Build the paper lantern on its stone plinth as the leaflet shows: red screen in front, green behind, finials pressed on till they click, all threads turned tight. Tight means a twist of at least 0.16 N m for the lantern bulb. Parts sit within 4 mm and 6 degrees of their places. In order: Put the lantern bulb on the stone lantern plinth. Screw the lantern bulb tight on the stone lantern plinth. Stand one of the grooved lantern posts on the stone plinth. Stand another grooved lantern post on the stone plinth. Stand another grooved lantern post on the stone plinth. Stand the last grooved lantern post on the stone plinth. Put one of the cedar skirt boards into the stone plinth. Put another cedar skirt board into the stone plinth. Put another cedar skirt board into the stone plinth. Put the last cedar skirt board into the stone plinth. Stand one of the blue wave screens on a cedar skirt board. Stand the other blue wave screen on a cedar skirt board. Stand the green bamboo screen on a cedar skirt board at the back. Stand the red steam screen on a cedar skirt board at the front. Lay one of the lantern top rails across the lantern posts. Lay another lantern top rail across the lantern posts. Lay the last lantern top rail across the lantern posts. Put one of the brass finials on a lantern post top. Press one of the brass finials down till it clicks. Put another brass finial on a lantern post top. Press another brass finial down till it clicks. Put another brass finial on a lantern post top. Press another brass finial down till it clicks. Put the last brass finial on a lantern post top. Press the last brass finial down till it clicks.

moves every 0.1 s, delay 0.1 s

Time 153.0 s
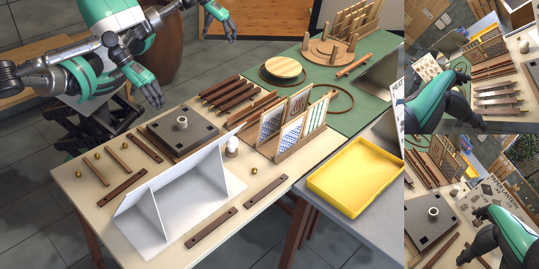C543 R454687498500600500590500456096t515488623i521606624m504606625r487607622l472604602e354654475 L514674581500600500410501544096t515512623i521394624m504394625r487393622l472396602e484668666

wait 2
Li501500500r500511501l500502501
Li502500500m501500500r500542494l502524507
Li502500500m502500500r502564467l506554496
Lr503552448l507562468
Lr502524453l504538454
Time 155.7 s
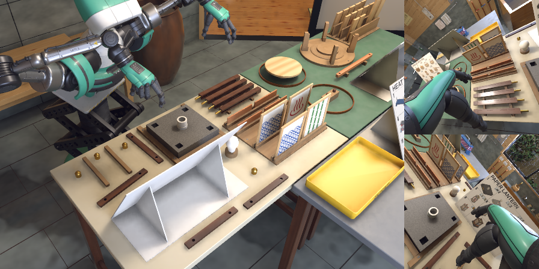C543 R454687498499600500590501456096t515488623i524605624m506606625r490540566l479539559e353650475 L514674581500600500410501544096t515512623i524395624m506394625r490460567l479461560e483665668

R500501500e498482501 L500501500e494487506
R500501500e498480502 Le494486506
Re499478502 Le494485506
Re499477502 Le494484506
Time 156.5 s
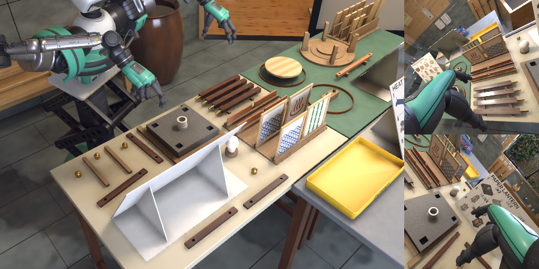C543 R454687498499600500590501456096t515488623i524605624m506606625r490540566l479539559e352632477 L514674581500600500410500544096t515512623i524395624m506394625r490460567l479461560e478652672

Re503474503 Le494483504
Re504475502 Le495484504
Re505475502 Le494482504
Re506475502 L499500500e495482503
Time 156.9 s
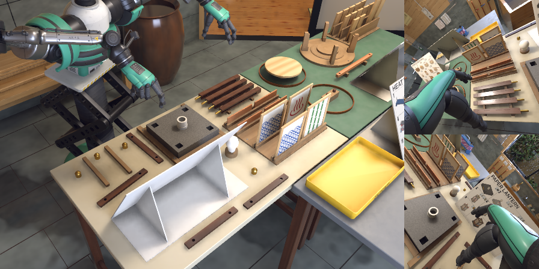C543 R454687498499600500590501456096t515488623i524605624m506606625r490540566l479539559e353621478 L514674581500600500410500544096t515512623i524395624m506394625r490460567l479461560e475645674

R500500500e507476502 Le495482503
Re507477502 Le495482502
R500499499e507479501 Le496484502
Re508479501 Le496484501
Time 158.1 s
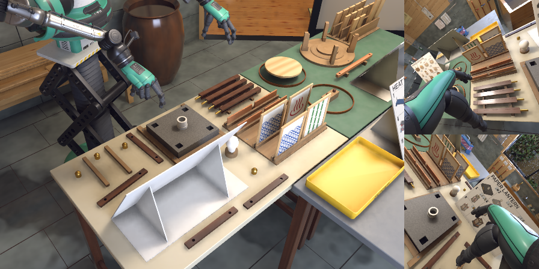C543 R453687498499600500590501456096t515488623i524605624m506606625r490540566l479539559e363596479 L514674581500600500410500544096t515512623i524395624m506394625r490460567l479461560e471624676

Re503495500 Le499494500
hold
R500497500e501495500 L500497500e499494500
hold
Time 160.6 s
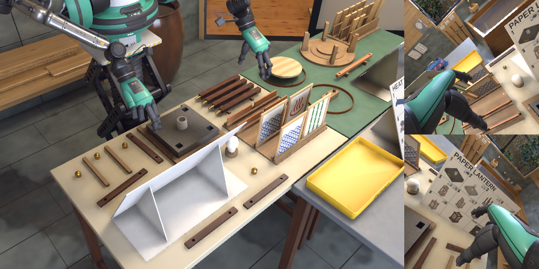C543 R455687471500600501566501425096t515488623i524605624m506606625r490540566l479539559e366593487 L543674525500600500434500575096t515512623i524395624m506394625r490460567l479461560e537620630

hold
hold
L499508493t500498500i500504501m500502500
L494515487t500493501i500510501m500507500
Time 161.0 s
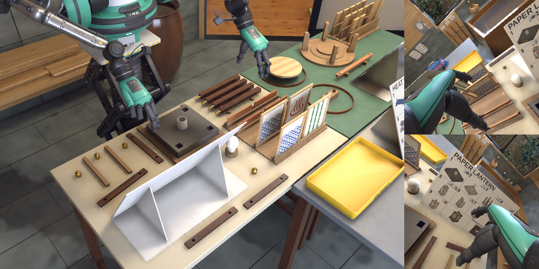C543 R455687472500600501566501425096t515488623i524605624m506606625r490540566l479539559e366593488 L542674526500600499434501575096t515512623i524395624m506394625r490460567l479461560e537620630

L488526478t500489501i500515501m500512500
L485534470500501500500t500486501i500512500m500512500
L482543463500502500500t500488500i500504500m500512500
L480546460500504500500t500496500i500504500m500505500e495515454
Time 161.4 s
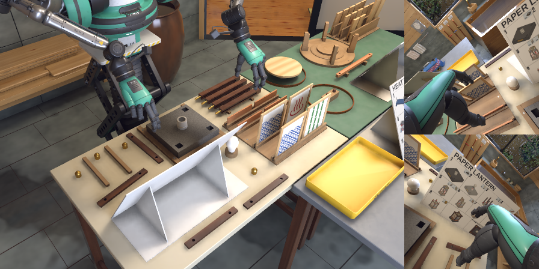C543 R455687472500600500566501425096t515488623i524605624m506606625r490540566l479539559e366593487 L538684517500600500434500575079t515501624i524409626m506405625r490460567l479461560e538623620

L479548460500505500500t500497500m500505500e492517455
L480546461499506500500t500491500i500505500r500499499l500500499e488520455
L485541465499507500500t500498500i500501500l500501500
L491533469499506499500l500500501
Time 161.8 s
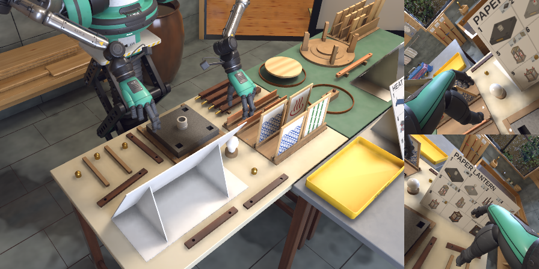C543 R455687472500600501566501425096t515488623i524605624m506606625r490540566l479539559e366593487 L530704500499600501440499580066t515493624i524413626m506412625r490460566l479461559e535631600

L496527480l500500501
L498519490499502500500i500499500
L500509497
hold
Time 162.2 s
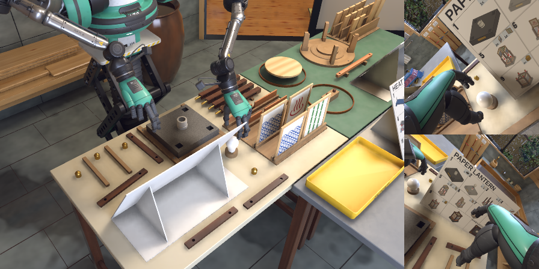C543 R455687472500600501566501425096t515488623i524605624m506606625r490540566l479539559e366593487 L527716491500600500444499583066t515493624i524413626m506413625r490459566l478461560e530638591

L500500500
L500500500
L500501500
L500507500
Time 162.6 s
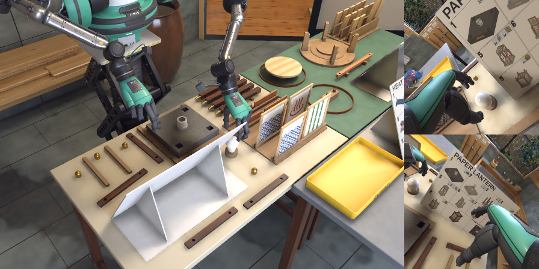C543 R455687472500600501566501425096t515488623i524605624m506606625r490540566l479539559e366593487 L528716491500600500445500583066t515494624i524413626m506413625r490459566l478461560e530638590

L499514500
L499520500
L500522500
L500521501e496508495
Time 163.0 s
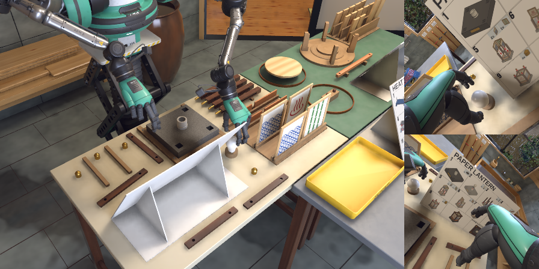C543 R455687472500600501566501425096t515488623i524605624m506606625r490540566l479539559e366593487 L527723491500600500445500583066t515494624i524413626m506413625r490459566l478461560e529641589

L500517500
L499509500
hold
L500499500
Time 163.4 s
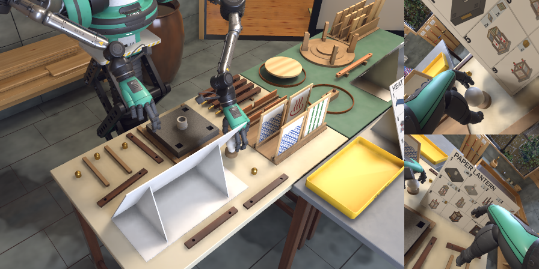C543 R455687472500600501566501425096t515488623i524605624m506606625r490540566l479539559e366593487 L527729491500600500445500583066t515494624i524413626m506413625r490459566l478461560e528644588

hold
Lt501492500i497507500m498507500
Lt502483500i498507500m498506501
Lt501482500i500509500m498508500
Lt502481498i502510499m499510498
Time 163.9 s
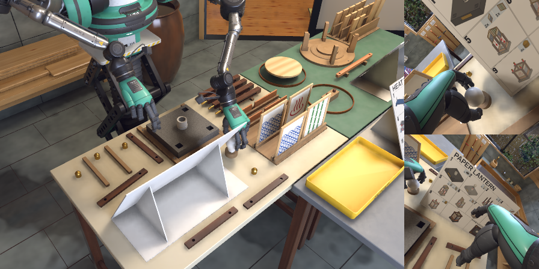C543 R455687472500600501566501425096t515488623i524605624m506606625r490540566l479539559e366593487 L527729491500600500445500583050t516483625i522419626m504418626r490459566l478461560e528644588

Lt502481497i501510499m500510498
Lt502482497i501510499m500509498
Lt500482497m500509497
Lt499481497
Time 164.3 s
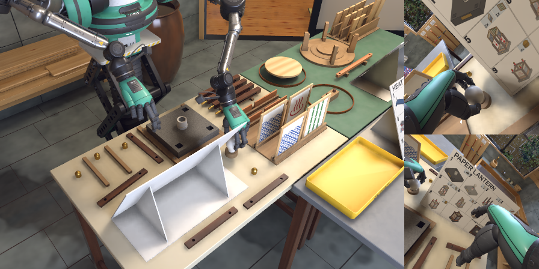C543 R455687472500600501566501425096t515488623i524605624m506606625r490540566l479539559e366593487 L527729491500600500445500583039t517476625i525421626m503425625r490459566l478461560e528644588

Lt498481497
Lt497481496
hold
hold
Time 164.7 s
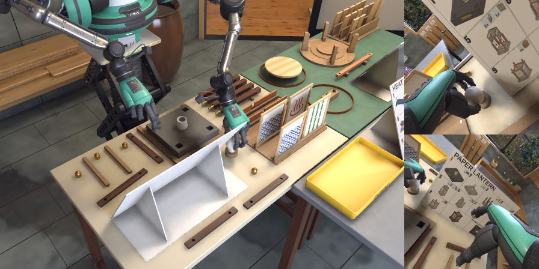C543 R455687472500600501566501425096t515488623i524605624m506606625r490540566l479539559e366593487 L527729491499600500445500583038t514477626i525422626m503425624r490459566l478461560e528644588

L501491500
L501483500
L499479500500499500500
L493481503500498500500
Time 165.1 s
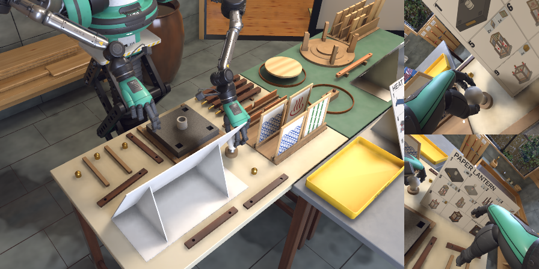C543 R455687472500600501566501425096t515488623i524605624m506606625r490540566l479539559e366593487 L527724491499600500445500583038t513477626i525422626m503425624r490459566l478461560e529643589

L482483508500497500500
L471484514500495500500e504491504
L460481520500493500500e504490505
L454477525499491500500e503491504
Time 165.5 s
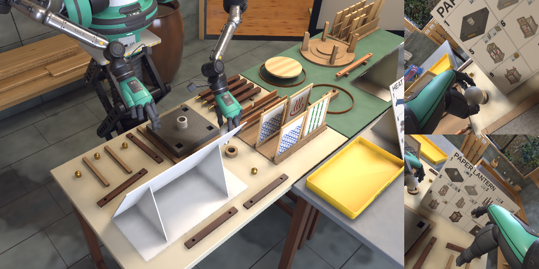C543 R455687472500600501566501425096t515488623i524605624m506606625r490540566l479539559e366593487 L518717495500600499440500580038t512476626i525422626m503425624r490459566l478461560e530639591

L452474528499490500500e501492501
L451475530500490500500e499493496
L451479531500490500500e496496491
L451484530500491500500e493498486
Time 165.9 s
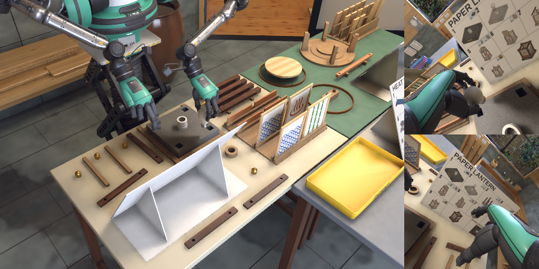C543 R455687472500600501566501425096t515488623i524605624m506606625r490540566l479539559e366593487 L496706508500600497428502569038t512476626i525422626m503425624r490459566l478461560e531635591

L458492526501492500500
L466501520501494500500
L479508512
L490511506
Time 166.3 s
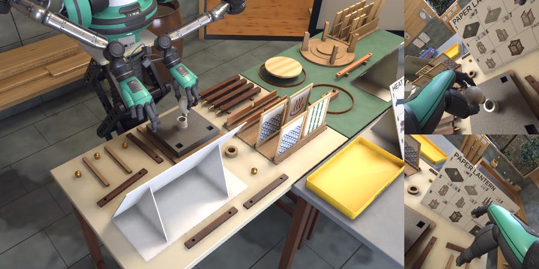C543 R455687472500600501566501425096t515488623i524605624m506606625r490540566l479539559e366593488 L482705516500600497422502563038t512476626i525422626m503425624r490459566l478461560e528637586

L497508502
L499503501
hold
hold
hold
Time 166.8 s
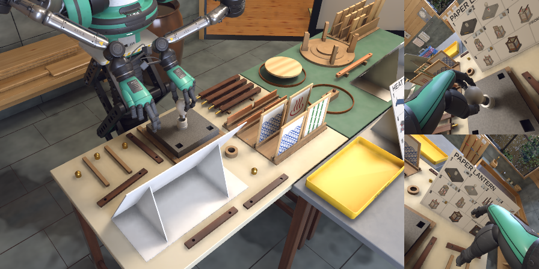C543 R455687472500600501566501425096t515488623i524605624m506606625r490540566l479539559e366593488 L481708517500600497422502563038t512476626i525422626m503425624r490459566l478461560e527639585

L500503500498500502500
L501505501497500504500
L501503501498500504500
L500500501499500502500
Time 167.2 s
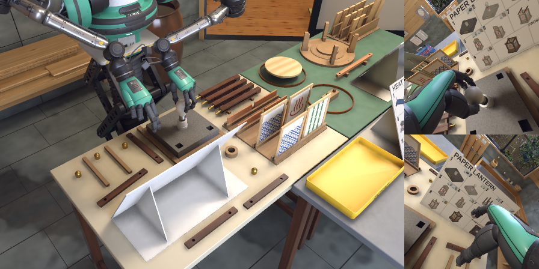C543 R455687472500600501566501425096t515488623i524605624m506606625r490540566l479539559e366593488 L481709517497600495422501563038t512476626i525422626m503425624r490459566l478461560e528640587

hold
hold
L500500500
L500502500
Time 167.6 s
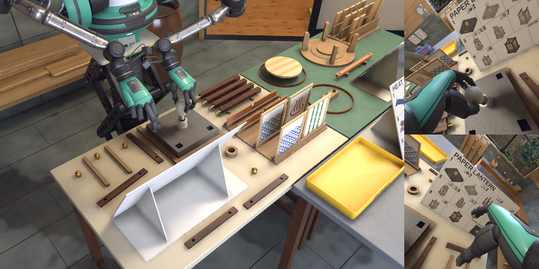C543 R455687472500600501566501425096t515488623i524605624m506606625r490540566l479539559e366593488 L481709517496600494422500563038t512476626i525422626m503425624r490459566l478461560e528640587

L500504500
L499505500
L499505500
L500505500
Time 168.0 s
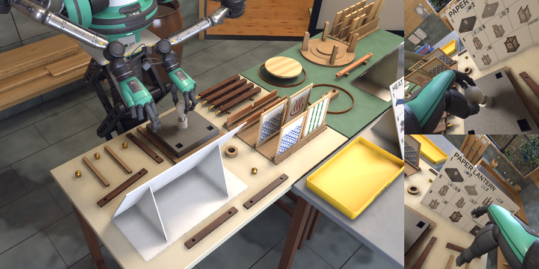C543 R455687472500600501566501425096t515488623i524605624m506606625r490540566l479539559e366593488 L480711517496600494422500563038t512476626i525422626m503425624r490459566l478461560e528641587

L500505500
L500505500
L500505500
L500500500
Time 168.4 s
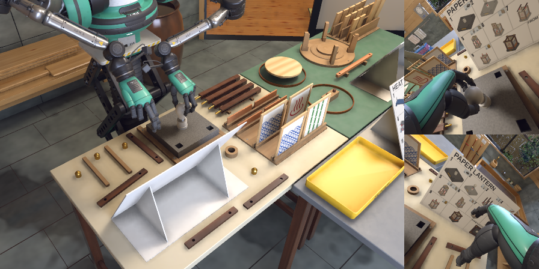C543 R455687472500600501566501425096t515488623i524605624m506606625r490540566l479539559e366593488 L480713517496600494422500563038t512476626i525422626m503425624r490459566l478461560e528642587

hold
hold
hold
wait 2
L500500501500502500500
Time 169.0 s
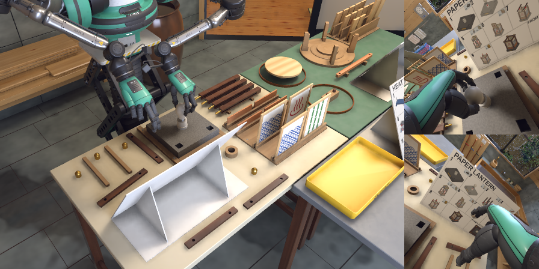C543 R455687472500600501566501425096t515488623i524605624m506606625r490540566l479539559e366593487 L480712517496600494422500563038t512476626i525422626m503424624r490459566l478461560e528642587

L501500501500512500500
L501500500500525501500
L502500500500541501500e517483531
L502500500500552500500e517475533
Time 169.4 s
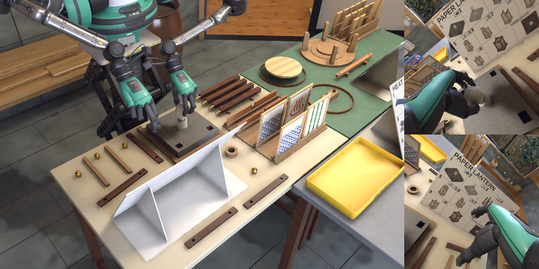C543 R455687472500600501566501425096t515488623i524605624m506606625r490540566l479539559e366593488 L481713517494600497448499585038t512476626i525422626m503425624r490459566l478461560e532638595

L502501501500556500500
L501501501500554501500e505466513
L500500500500543501500
L500500500499530501500
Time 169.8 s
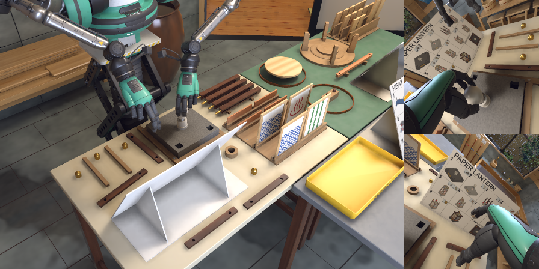C543 R455687472500600501566501425096t515488623i524605624m506606625r490540566l479539559e366593488 L481713518494600502513499599038t512476625i525422626m502424624r490459566l478461560e535629601

L499500500500522501500
L500500500500520501500
L500500500500519500500e495490490
L500500499500519500500e505520505
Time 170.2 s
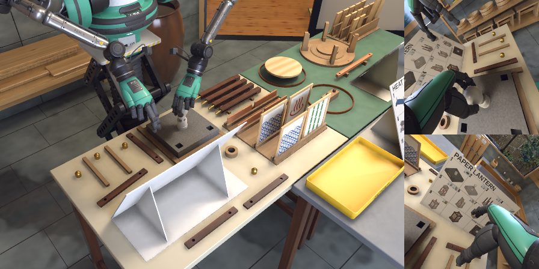C543 R455687472500600501566501425096t515488623i524605624m506606625r490540566l479539559e366593487 L482713517494600503545500590038t512476625i525422626m502424624r490459566l478461560e532616596

L499500500500525500500e510546513
L500499500500532500500e507556513
L500500500500536501500
L500500500500541501500
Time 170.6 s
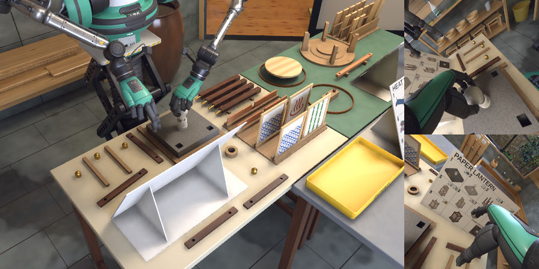C543 R455687472500600501566501425096t515488623i524605624m506606625r490540566l479539559e366593488 L482713517496600506575499566038t511476625i525422626m502424624r490459566l478461560e535631599

L499500500500550500500
L498500499500557500500
L498500499500560501500e470509451
L498500500500560501500
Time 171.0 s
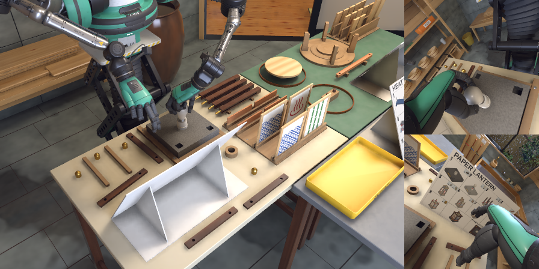C543 R455687472500600501566501425096t515488623i524605624m506606625r490540566l479539559e366593488 L482713516501600507600499499038t511476625i525423626m502424624r490459566l478461560e529642588

L497500501499560500500e465498456
L497499501499560499500
L497499501500560499500
L498499502500556499500e471492474
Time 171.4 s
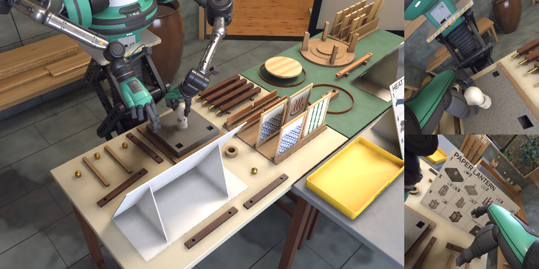C543 R455687471500600501566501425096t515488623i524605624m506606625r490540566l479539559e366593487 L481713516505600503564500423038t511477626i525423626m502425624r490459566l478461560e515642570

L498499502500549499500
L499499502500535498500
L500499502500517498500
hold
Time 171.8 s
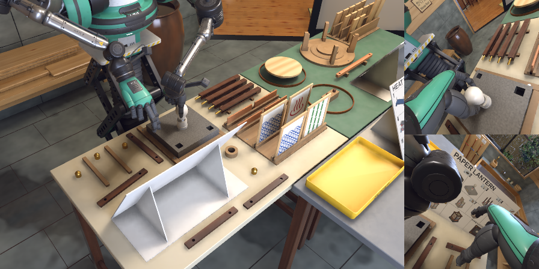C543 R455687472500600501566501425096t515488623i524605624m506606625r490540566l479539559e366593487 L481713516506600500509500400038t513478626i526423626m503426624r490459566l478461560e506640563

hold
Lt500485497i499505499m501505498
L500499501500498500500t500495500i500502500m500502500
L501499501500487500500t500501500i500499500m500499500
L502499501499474500500t500501500i500499500m500499500
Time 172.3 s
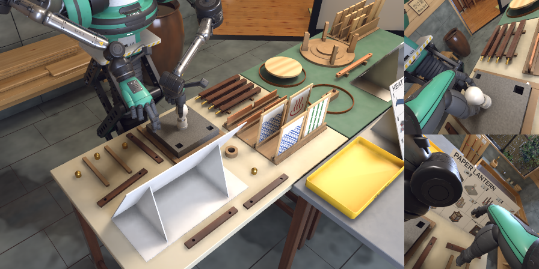C543 R455687472500600501566501425096t515488623i524605624m506606625r490540566l479539559e366593487 L481713516506600500509500400039t513478626i526423626m503426624r490459566l478461560e505640562

L503500500499459500500t500501500i500498500m500498500
L504500500499447501500t501501500i500497500m500497500
L504500501499441501500t502505499i500494500m500494500e535506533
L504500502498440501500t503512498i499492500m501490501e539502542
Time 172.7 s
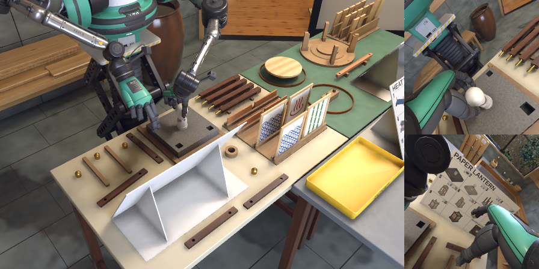C543 R455687472500600501566501425096t515488623i524605624m506606625r490540566l479539559e366593488 L481713516504600502559500419044t511481626i526421626m503424624r490459566l478461560e512644568

L503499502497440501500t504511498i498495500m502492501e539501549
L502499502497440500500t502505499i498500500m503496501
L501499502498440500500t501499500i499503500m502501501e530495551
L501499501499441500500t500497500m502503500
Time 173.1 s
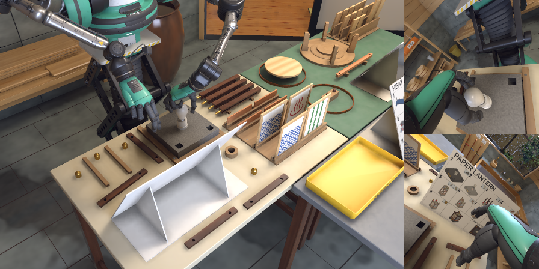C543 R455687472500600501566501425096t515488623i524605624m506606625r490540566l479539559e366593487 L481713516501600501600499491063t515492624i524415626m505415625r490459566l478461560e527644587

L500499501499450500500m501503500e517482534
L500499501499459500500e511475521
L500499501499463500500
L499499501499465500500e504486510
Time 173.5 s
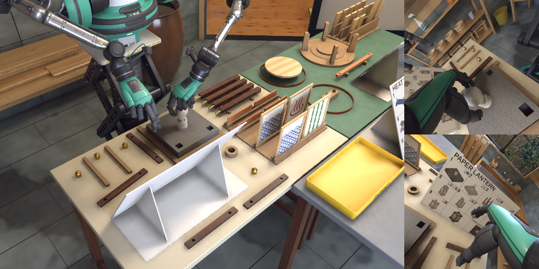C543 R455687472500600501566501425096t515488623i524605624m506606625r490540566l479539559e366593488 L482713517501600501580499560057t515489624i524417626m506418625r490459566l478461560e535637601

L498500501500467500500e503508513
L499500501500466501500e501522514
L500500500500464500500
L500499500500458499500
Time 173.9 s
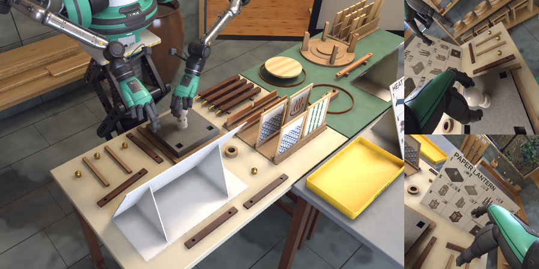C543 R455687472500600501566501425096t515488623i524605624m506606625r490540566l479539559e366593487 L481713517499600501536499593057t515489624i524417626m506418625r490459566l478461560e536640607

L499500500500451499500
L499499499499446499500
L499499499499443499500e482527468
L499499499500447499500
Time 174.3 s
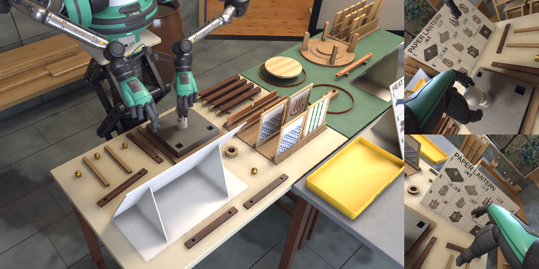C543 R455687472500600501566501425096t515488623i524605624m506606625r490540566l479539559e366593487 L481713517499600500476499597057t515489624i524417626m506418625r490459566l478461560e533649604

L499499499501454499500
L499500500501471499500
L499500501501488499500
hold
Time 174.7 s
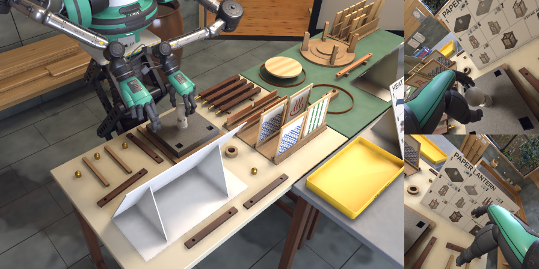C543 R455687472500600501566501425096t515488623i524605624m506606625r490540566l479539559e366593488 L481712517499600499423500564057t515489624i524417626m506418625r490459566l478461560e525658592

hold
Lt500496500i497504500m498504500
Lt501486501i498506501m497504502
L500500500500500500500t501485500i500510499m497509498
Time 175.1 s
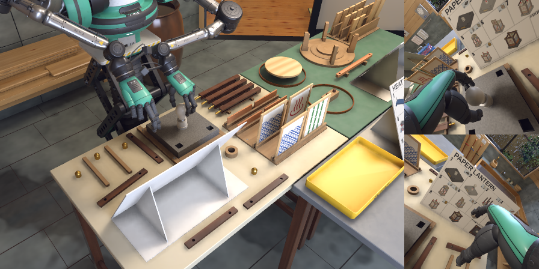C543 R455687472500600501566501425096t515488623i524605624m506606625r490540566l479539559e366593488 L481712517500600500421500562053t515487624i522419626m505420625r490459566l478461560e524658591

Lt502481498i501510499m499509498
Lt502481497i502510499m500509498
Lt500481497i502510498m501509497
Lm501509497
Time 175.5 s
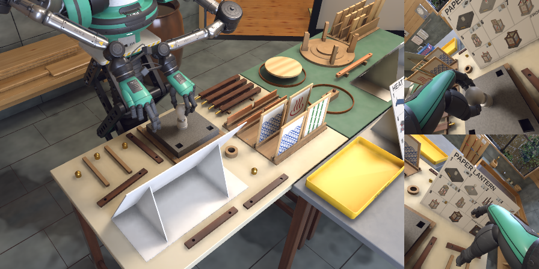C543 R455687472500600501566501425096t515488623i524605624m506606625r490540566l479539559e366593488 L481713517500600500421500562040t516479625i524423626m503425625r490459566l478461560e524658591

Lt500483497
hold
Lt502482497i499509499
hold
